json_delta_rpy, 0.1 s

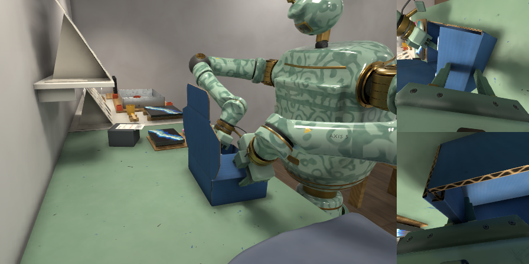R 451 -111 26, 48 -3 -88, 8 100 0, 9. L 449 118 89, -5 -70 -71, 5 71 -70, 56. Base. Camera 781 643 391, -35 -89 -30, -93 36 2

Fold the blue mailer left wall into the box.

{"right": {"grip": 0.06}, "left": {"position": {"x": -0.2, "y": -2.7, "z": -2.2}, "rotation": {"roll": 4.0, "pitch": -0.4, "yaw": -0.3}}}
